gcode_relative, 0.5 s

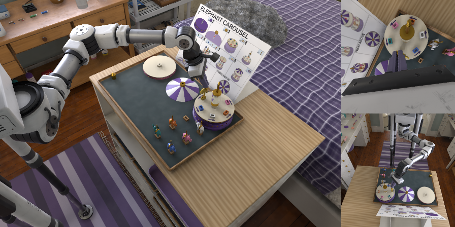R 850 -15 152, 30 -29 -91, -69 -73 0, 4. Base. Camera 364 -550 858, 32 53 -79, 86 -51 0

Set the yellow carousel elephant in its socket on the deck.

G91 G1 X0.7 Y-0.1 Z-9.9 A0.3 B0.1 C0.0 S19.1
